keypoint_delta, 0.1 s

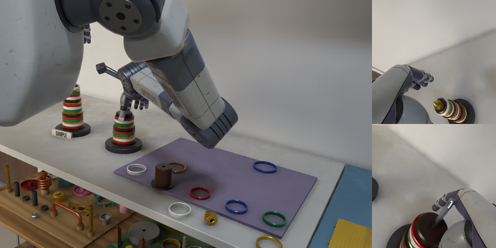R -175 359 1099, -25 95 17, 16 -14 98, 87, tips 15 11 110, 21 94 125, 4 131 118, -15 128 112, -33 115 94. L -327 131 1126, 0 100 0, -14 0 -99, 96, tips 15 12 123, 21 -106 124, 4 -106 125, -13 -107 122, -28 -104 102. Base. Camera 468, 2 32 95, 100 -7 0

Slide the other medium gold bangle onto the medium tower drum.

R518497498499501495500499504t500500500i500500500m500500500r500500501l500501499 L500500500 B500500500
